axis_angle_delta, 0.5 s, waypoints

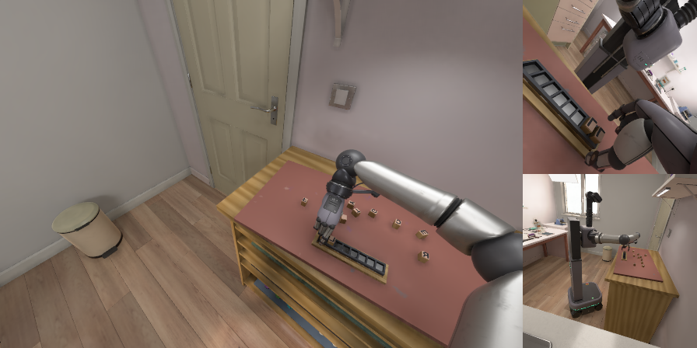R 422 -183 919, 1 0 -100, -82 57 -1, 39, tips 12 4 104, 13 75 106, 5 37 62, -8 34 55. Base. Head 0 40. Camera 136 -2 1374, 76 0 -64, 0 -100 0

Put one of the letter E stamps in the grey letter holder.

position: 4.0 -2.0 2.0; rotation: 0.00 0.00 -1.00 29.6; gripper: 3.9; thumb: 0.0 0.0 0.0; index: 0.0 0.0 0.0; middle: 0.0 0.0 0.0; ring: 0.0 0.0 0.0
base: 0.0 0.0 0.0
head: 0.1 0.0
